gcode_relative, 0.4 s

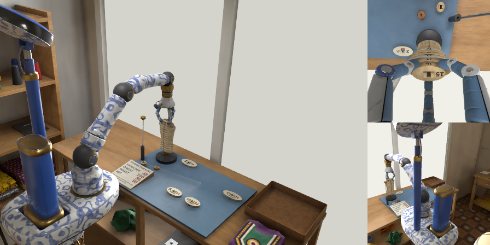R 629 28 1119, 1 0 -100, 49 87 0, 42, tips 0 -28 146, 25 15 146, -26 15 146. Base. Camera -711 -1166 1960, 71 56 -43, 64 -77 4

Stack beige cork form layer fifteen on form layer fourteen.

G91 G1 X0.0 Y0.3 Z1.7 A0.0 B0.0 C0.0 S49.0
M100 (thumb) 0.0 -7.1 1.3
M100 (index) 9.1 3.5 2.2
M100 (middle) -9.9 4.9 2.5
